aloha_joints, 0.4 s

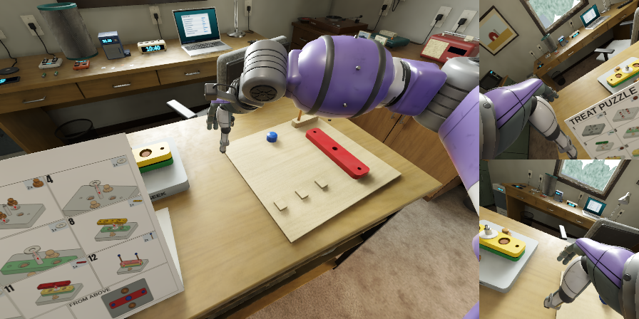R joints 113 59 -81 118 56 -68 75, 550 -168 127, 4 23 -97, 99 -12 1, 77, tips 15 1 124, 24 93 125, 6 93 125, -10 41 66. L joints 143 81 -70 105 89 -95 23, 453 398 347, 0 0 -100, -100 0 0, 96, tips 15 12 123, 21 -106 124, 4 -106 125, -13 -107 122. Torso joints 357. Base. Head -27 45. Camera 179 -37 438, 62 -32 -71, -46 -89 0
[2.491, 1.421, -1.214, 1.826, 1.554, -1.662, 0.398, 1.00, 0.015, 0.012, 0.123, 0.021, -0.106, 0.124, 0.004, -0.106, 0.125, -0.013, -0.107, 0.122, 1.975, 1.029, -1.420, 2.059, 0.977, -1.185, 1.314, 0.81, 0.015, 0.001, 0.124, 0.024, 0.093, 0.125, 0.006, 0.093, 0.125, -0.010, 0.041, 0.066, 0.357, 0.000, 0.000, 0.000, -0.477, 0.793]

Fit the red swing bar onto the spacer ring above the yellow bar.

[2.488, 1.423, -1.216, 1.828, 1.553, -1.659, 0.399, 1.00, 0.015, 0.012, 0.123, 0.021, -0.106, 0.124, 0.004, -0.106, 0.125, -0.013, -0.107, 0.122, 1.961, 1.186, -1.443, 2.172, 0.888, -1.298, 1.551, 0.81, 0.015, 0.001, 0.125, 0.023, 0.093, 0.125, 0.006, 0.093, 0.125, -0.010, 0.041, 0.066, 0.358, 0.000, 0.000, 0.000, -0.478, 0.793]
